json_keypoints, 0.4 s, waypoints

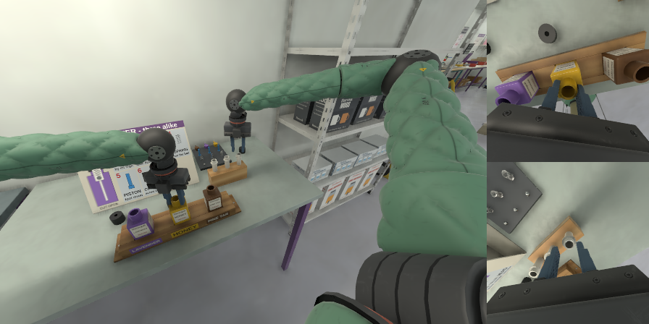R 725 -300 162, 0 0 -100, -50 -87 0, 33. L 565 -2 127, 0 0 -100, -46 -89 -1, 31. Base. Camera 143 -41 540, 73 -36 -58, -44 -90 0
{"right": {"points": [724.8, -300.1, 282.3, 738.0, -276.6, 162.3, 711.5, -323.1, 162.3]}, "left": {"points": [565.0, -2.7, 247.3, 553.8, -24.7, 127.2, 576.8, 20.5, 127.5]}, "base": [0.0, 0.0, 0.000]}

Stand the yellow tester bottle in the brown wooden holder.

{"right": {"points": [724.8, -299.8, 282.4, 737.9, -276.5, 162.4, 711.4, -322.9, 162.4]}, "left": {"points": [565.6, -3.2, 243.9, 555.2, -22.9, 123.8, 576.0, 17.9, 124.1]}}
